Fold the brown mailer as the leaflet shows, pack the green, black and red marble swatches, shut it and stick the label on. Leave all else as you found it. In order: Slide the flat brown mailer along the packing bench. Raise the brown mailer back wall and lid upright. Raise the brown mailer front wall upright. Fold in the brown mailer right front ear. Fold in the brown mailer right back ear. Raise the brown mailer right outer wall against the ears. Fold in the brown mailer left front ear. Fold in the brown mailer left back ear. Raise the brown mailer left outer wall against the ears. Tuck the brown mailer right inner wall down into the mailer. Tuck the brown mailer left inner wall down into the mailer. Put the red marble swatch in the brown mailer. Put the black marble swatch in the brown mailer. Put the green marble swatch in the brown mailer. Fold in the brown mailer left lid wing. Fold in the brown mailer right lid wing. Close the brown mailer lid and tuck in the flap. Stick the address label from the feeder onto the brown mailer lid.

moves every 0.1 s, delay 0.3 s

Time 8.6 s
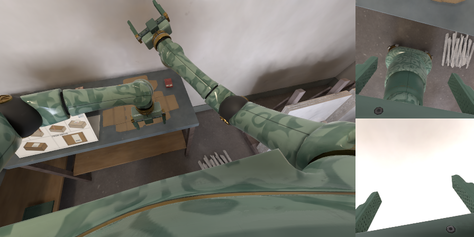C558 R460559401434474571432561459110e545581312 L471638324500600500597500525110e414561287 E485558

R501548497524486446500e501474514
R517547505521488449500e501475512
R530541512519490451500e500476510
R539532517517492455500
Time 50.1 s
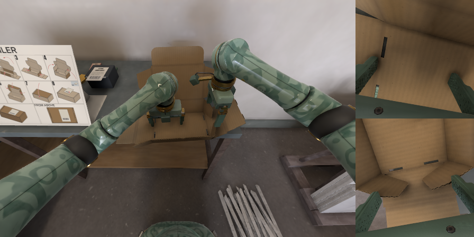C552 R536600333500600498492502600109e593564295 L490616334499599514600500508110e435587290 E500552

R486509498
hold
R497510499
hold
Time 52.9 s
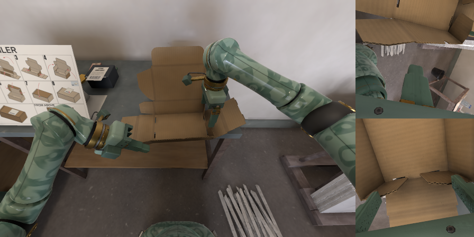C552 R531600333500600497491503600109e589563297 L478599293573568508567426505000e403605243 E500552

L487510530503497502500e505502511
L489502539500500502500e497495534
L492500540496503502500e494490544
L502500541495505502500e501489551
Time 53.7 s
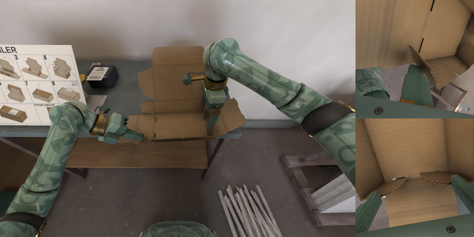C552 R531600333501600497491503600109e589563297 L472609316572569506569428505000e408605254 E500552

L533499497500499500500e521506504
L525500492e514505499
L514500492500500501500e507504498
L495501501500500504500
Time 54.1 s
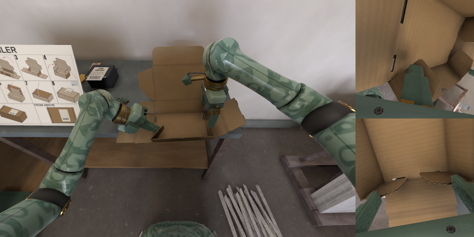C552 R531600333500600497491503600109e589563296 L485609320572569505569428506000e416605261 E500552

L478502511499500506500
L469500512499500507500
L467499508499500508500e478486507
L464498510499500510500e478484509
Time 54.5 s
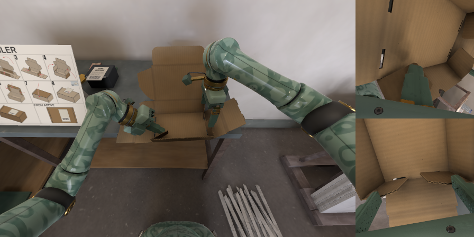C552 R530600332500600497491503600109e589563297 L485609320568573505573432506000e417604263 E500552

L462497515499500510500e478480513
L463497524499501511500e483477519
L466497533499501511500e492476525
L472498540499500511500e502477529
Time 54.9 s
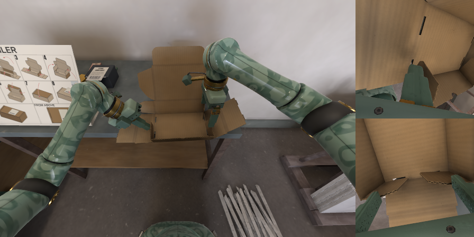C552 R531600333500600497491503600109e589563297 L472608324559581505581441507000e409599266 E500552

L478500544499500511500e512478531
L486501546e521481531
L495502547
L507503540501500496500
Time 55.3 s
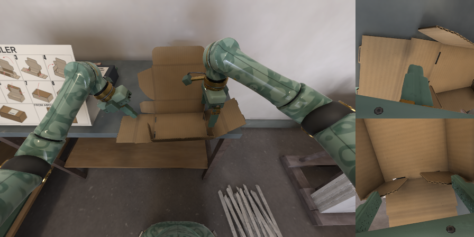C552 R531600332500600497491503600109e589563297 L457607340545589503589455507000e406589276 E500552

L517503531502500490500
L524504516502499486500
L526504502502499485500
L518503485
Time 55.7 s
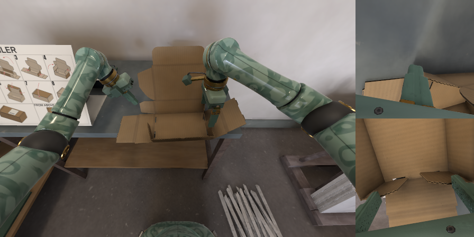C552 R531600332500600497491503600109e589563296 L457608358546589502588454507000e416581289 E500552

L507501473
L501500465e484522474
L502501463500499500500
L507501469503498497500
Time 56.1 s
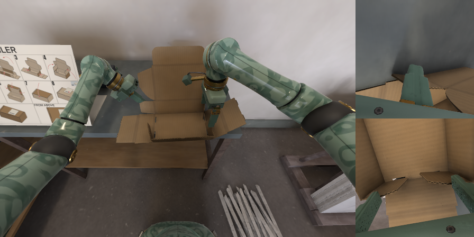C552 R531600333500600497491503600109e589563296 L465609354559580505580441507000e418587285 E500552

R501508499499501500500 L511501478505497494500
L513501482505495494500
L515501483506495494500
L526501487508493494500e521525472
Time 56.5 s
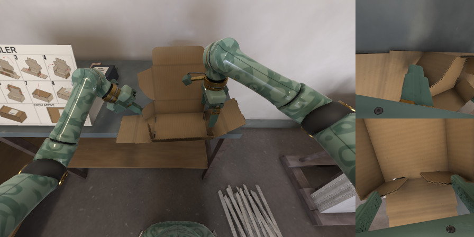C552 R531600332500600497491503600109e589563297 L467609342562578509578438506000e413594276 E500552

L536501492510491494500e534526473
L538501501507494496500e532516488
L532500509e526504506
L523500513
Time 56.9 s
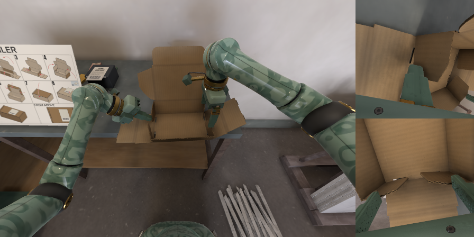C552 R530600332500600497492503600109e589563296 L478609335567569527570429506000e421607261 E500552

L513500510
L495500498
L480500487
L471500485
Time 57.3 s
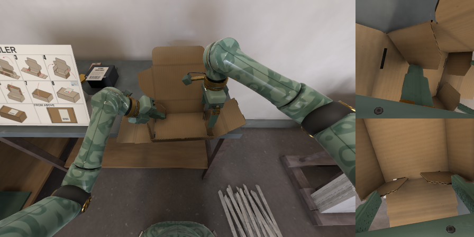C552 R530600332500600497492503600109e589563296 L488609339568567529569428505000e430607264 E500552

L468501488500499499500e478501484
L468500488501498497500e481503478
L469499483502497494500e483505470
L468498476503496490500e485508457
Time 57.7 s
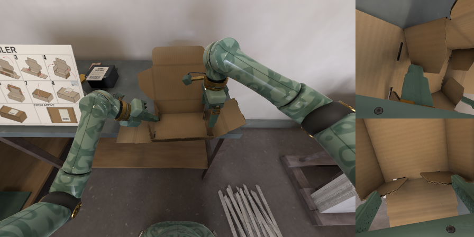C552 R530600332500600497492503600109e589563296 L477609333568567530569428506000e421608257 E500552

L467498469504495488500e491508445
L470500463505494487500e500508437
L476502459505493486500e509506433
L479503457505493485500e517501432
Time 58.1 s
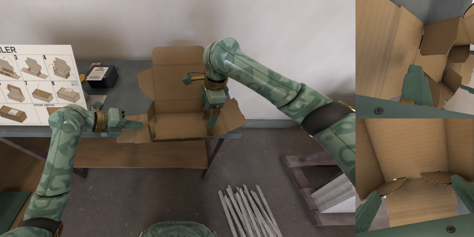C552 R530600332500600497492503600109e589563296 L463608322574556537558419506000e414611239 E500552

L481505458505494486500e523496437
L488519469503496490500e526496455
L496533484502498494500e526499476
L500534502e519504498
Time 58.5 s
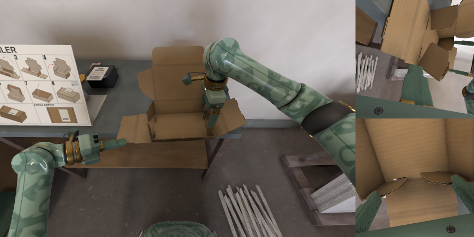C552 R530600332500600497492503600109e589563297 L453609304580536548539408504000e421612210 E500552

L501528516
R498508500 L500517527
R496508499 L499505530
R496508499 L499500519
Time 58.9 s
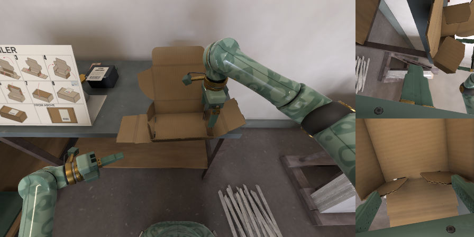C552 R530600332500600497492503600109e589563297 L451622303581530550534406502000e429613207 E500552

R499508499 L500500506
L500500501
hold
hold
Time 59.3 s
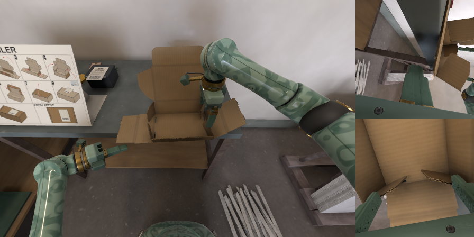C552 R529600332500600497492503600109e588563297 L451623311581531550534406503000e427615214 E500552

hold
hold
L500500501
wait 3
L500485501e498500502
L500469503500499501500e492499504
L502462508500497504500e489499508
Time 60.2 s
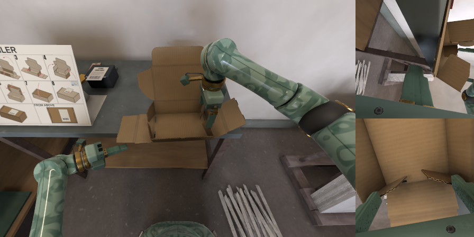C552 R529600332500600497492503600109e588563297 L451623312581531550534406503000e427615215 E500552

L506461513501495507500e491500514
L511463517502494510500e495501520
L516467520502495511500e497501528
L518475527502495511500e501501536
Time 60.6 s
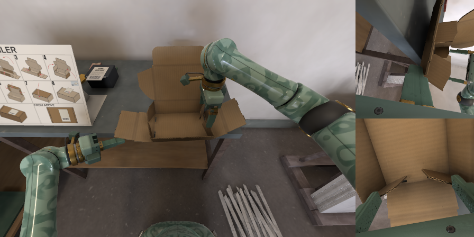C552 R529600332500600497492503600109e588563297 L452610314578534553538408504000e424614217 E500552

L517482532503495511540e506501541
L516488531503495511540e513501537
R501507499 L516494527503494510540
R504502500 L514499520503495509524
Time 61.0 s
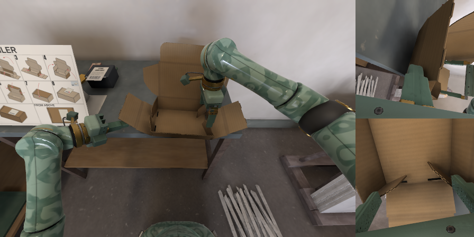C552 R529600332500600495493505600110e588563297 L459596325565545562554416504009e423615233 E500552

R506501500501499500486 L512501513502497509500
R504502500502500500500 L508502506501499506500
R502504500502500500473
R500505500502500500500e499510497
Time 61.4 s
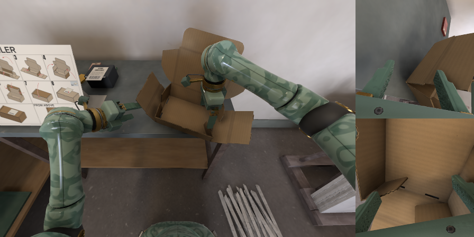C552 R530602332501600495492505600109e588564296 L464595335553551568565425506062e430615243 E500552

R500505500502500500487
R500506500502500500500
R500506501503500500488
R500507501
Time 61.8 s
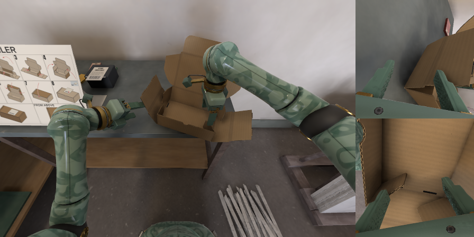C552 R531602332500600497492503600069e589566295 L465595335552552568567426506062e430615244 E500552

hold
R501507501
R501507501502500500509
R501506501
R501506500
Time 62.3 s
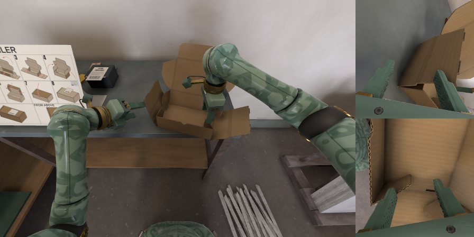C552 R531603332500600499491501600057e589566295 L465595335552551568567426506063e430615244 E500552

hold
hold
hold
hold
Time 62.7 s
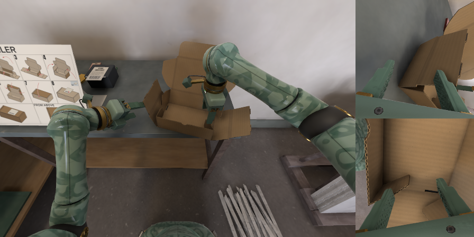C552 R531602333500600499492501600066e589566295 L465595335552551568567426506062e430615244 E500552

R501494499
R501483498501501500540
R506478498501507501540
R511481497501513500540
R515489497501515500514
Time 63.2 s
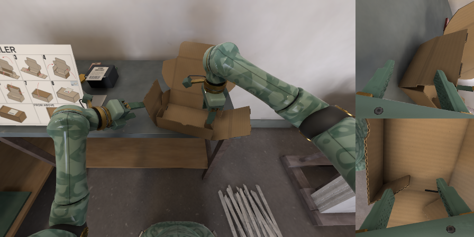C552 R531600332500600499492501600066e590563296 L465595335552552568567426506063e430615243 E500552

R516496497500515500500
R518499498500516500500
R518500498500515500500e515500492
R512500498500509500500
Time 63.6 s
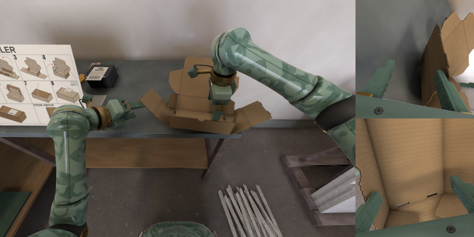C552 R536594331500600501511499599110e596557295 L465595335552551568567426505063e430615243 E500552

R504500499
hold
hold
hold
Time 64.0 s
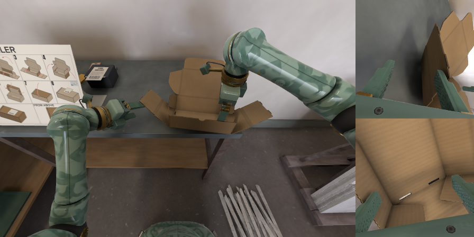C552 R542594331500600501528499596110e600557292 L465595335552552568567426505063e430615244 E500552

hold
R500500499
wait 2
R500499499 L483494495
R500501499500499500490 L468488490501503502500
R498513499500494500500 L475488492501508505500e467490506
R497527499500489500500 L491489498501513508500e472487517
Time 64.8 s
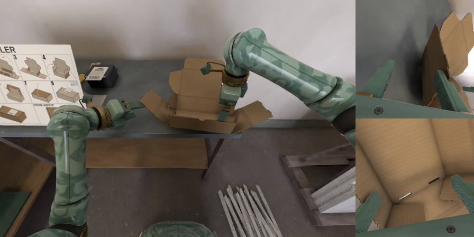C552 R542594330500600501528499596110e600557292 L464595335552552568567426505063e427614243 E500552

R498532499500491500500 L499486502501515509500e472484524
R498530499500496500500 L500484503501515509500e473481527
R498529498 L501483503502515509500e476479528
R498527498 L503483503502516510500e480477528
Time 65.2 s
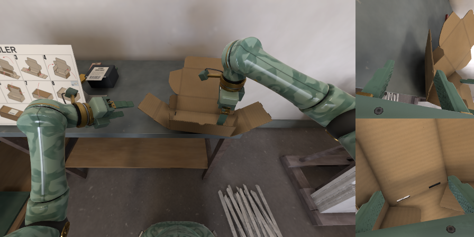C552 R541602330500600500517500599100e599565290 L456590332556556561573432494063e414609250 E500552

R499520499 L506485503501516510500e485477528
R500513500 L508487503501515509500
R500511500 L509490503502515509500
R500509499 L510492502502515509500
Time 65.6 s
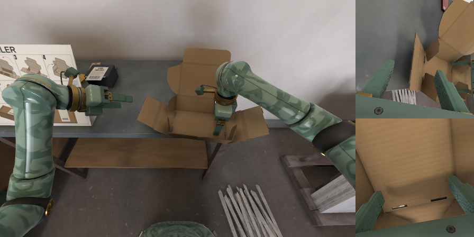C552 R540613330500600500515500599100e597573288 L457584334560562550579443477063e406601259 E500552

R500506499 L511494502501515509500
L512495503501515510500
L514495503502515510500e506483523
L516495503502516509500e510484523
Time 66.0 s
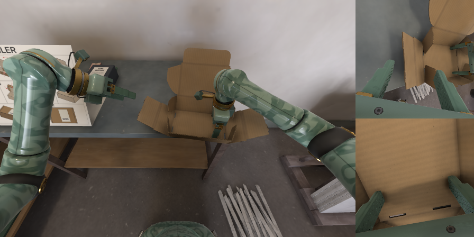C552 R540618330500600500515500599100e596576287 L461579335560570538579455458063e403592270 E500552

L517496504501516509500e510483523
L515496504501515509500e510481521
L515496503501515509500e511482519
L515497502502515510540e513483518
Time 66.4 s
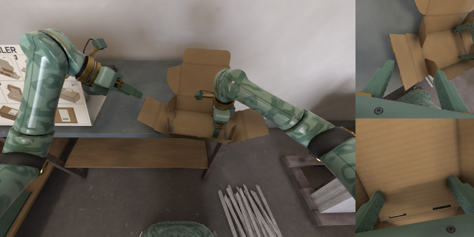C552 R540618330500600500515500599100e596576287 L467578337556579525572468438063e405584280 E500552

L515499502502515510540
L515500502501515509540
L516501501501515509540
L517502501502515510540
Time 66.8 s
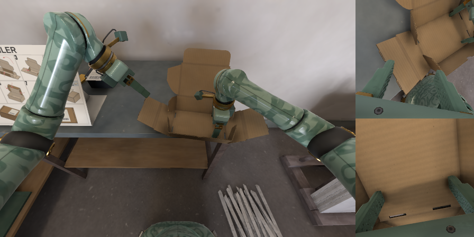C552 R540618330500600500515500599100e596576287 L473576338548586514560479422063e410576289 E500552

L518504501502515510540e515484513
L517505500502515509533e514483512
L516505500501515509500e513481511
L516504499501515509500e516482510
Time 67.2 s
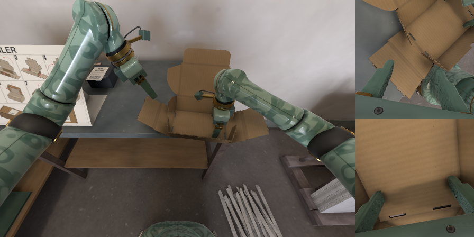C552 R540618330500600500515500599100e596576287 L481577338536593505540490409092e419567298 E500552

L514505500502514509500e516485508
L512506500502515510500e515485507
L512511500502515510500e518490506
L513517500501515509500e519496504
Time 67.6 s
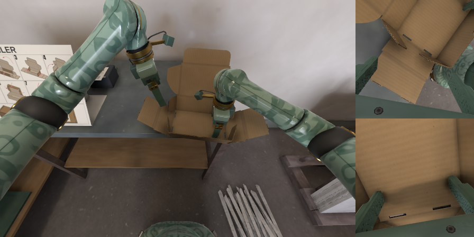C552 R540617330500600500515500599100e596575287 L488579338524597500521495402110e424561301 E500552

L511524500501515509500e518501502
L507526501502514509500
L503517501501508505500
L501506500
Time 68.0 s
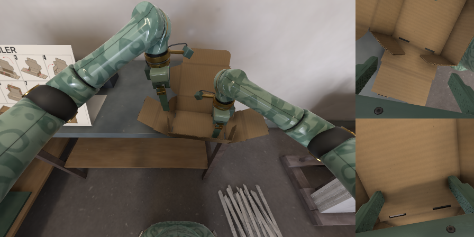C552 R540618330500600500515500599100e596576287 L494586338507600499495499400110e434557304 E500552

hold
L500500500500500500500
L499501501
L497509502501500500500
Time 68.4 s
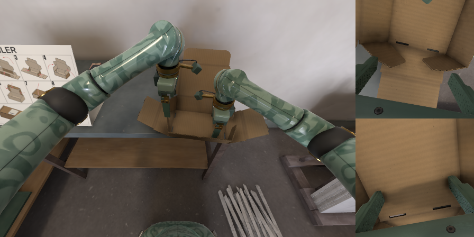C552 R540618330500600500515500599100e596576287 L495592338500600499485499401110e436559303 E500552

L495517502502500500500
L496517501
L499514501
L500510501
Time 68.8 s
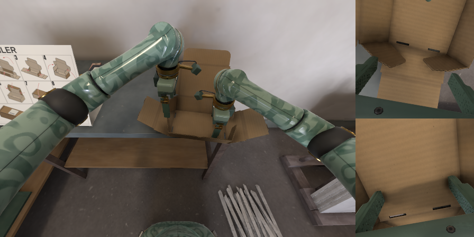C552 R540618330500600500515500599100e596576287 L494595339500600500485500401110e435562302 E500552

L501510499
hold
hold
L501509499499500500500
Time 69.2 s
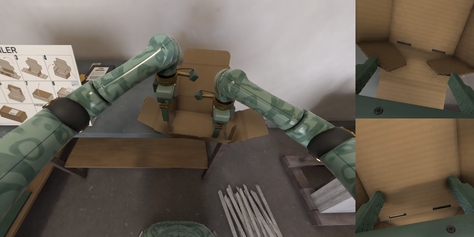C552 R541618330500600500515500599100e596576287 L493599340500600503485503401109e435565302 E500552

L502509499
L506509498
L512509497
L516509496
L515510496
L509511497
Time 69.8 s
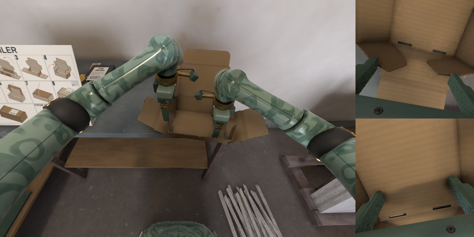C552 R541618330500600500515500599100e596576287 L494599340500600503485503401109e436565302 E500552

hold
hold
hold
R500492499501500500460 L499510499498500500500e502509497
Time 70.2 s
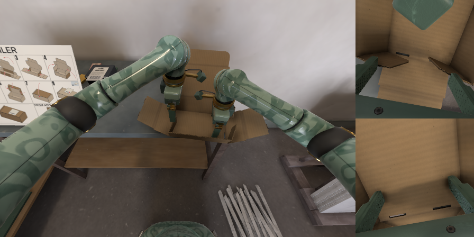C552 R540618330500600500515500599100e596576287 L500599339501600505485505401110e439564302 E500552

R500476499 L499510500499500500500
R501458500
R501453499 L498509498
R501470500e501483507
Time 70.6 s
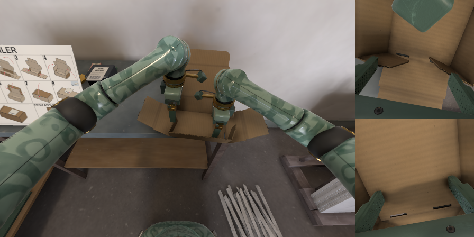C552 R540615330500600500515500599083e597572288 L500599339501600506485506401109e439565301 E500552

R500490500e495505501
R501495500499500500460e496506500
R505480499499501501460e506486502
R510466498499504503460e515473501
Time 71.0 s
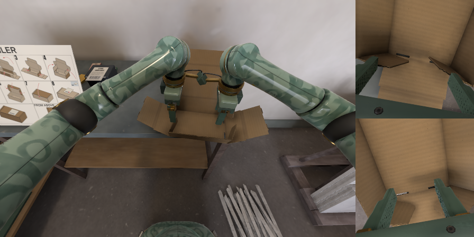C552 R541600330500600501515499599060e598565291 L500598339502600505485506401109e439565302 E500552

R516470497499509507481
R521480497499513510500
R525486497498514511500
R527488497498514511500
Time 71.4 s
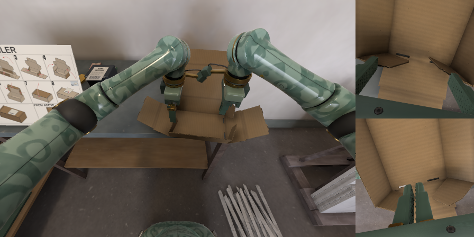C552 R544590329496600500520500598000e604558290 L500598339502600505485506401109e439565302 E500552

R528491497498514511500
R527493497499514511500
R527495497499514511500e522507472
R527497497498514511500
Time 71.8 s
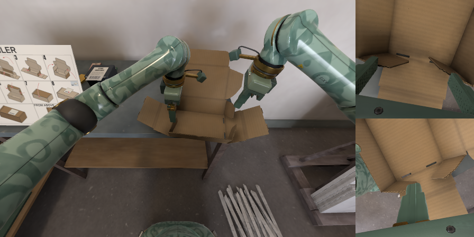C552 R555583327480598501540507591000e616557280 L500598338502600505485506401109e439565302 E500552

R527498497498514511500
R528499497499514511500
R527502497499514511500
R526506498498514511500
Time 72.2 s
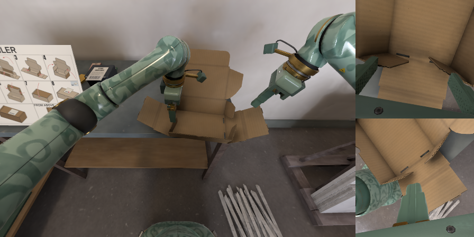C552 R568581325464593506557517580000e626559267 L500598338502600505485506401109e439565302 E500552

R525511498498514511500e513501467
R524514497499514511500e511501466
R523517497499515511500e511495465
R522518497498515511500e510491467
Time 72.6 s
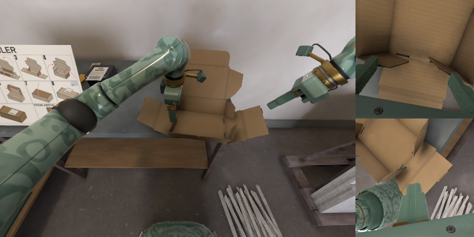C552 R580582324451586513569529566000e633559252 L500598338502600505485506401109e439565302 E500552

R518518498498514511500
R513518499499514510500
R508516499499514510500
R503513500499514511500
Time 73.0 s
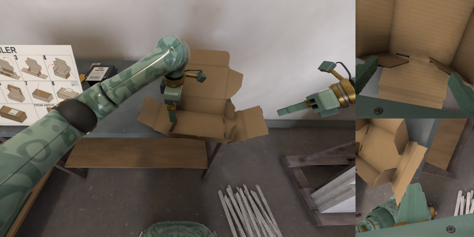C552 R589590322441577524576543549000e637556238 L500598339502600505485506401109e439565302 E500552

R501513501498515511500
R499513500498514511500
R497513500499514511500
R497513500499514511500
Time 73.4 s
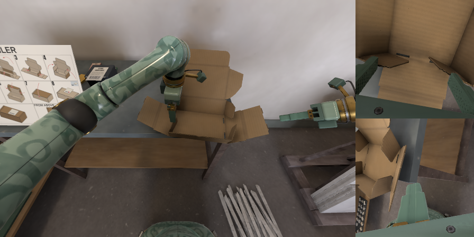C552 R592596322435567537576556532000e638557229 L500598339502600505485506401109e439565302 E500552

R498512501498514511500
R497512501498514511500 L499509499
R497512501499514511500 L501509499
R498512501499514511500 L503509499
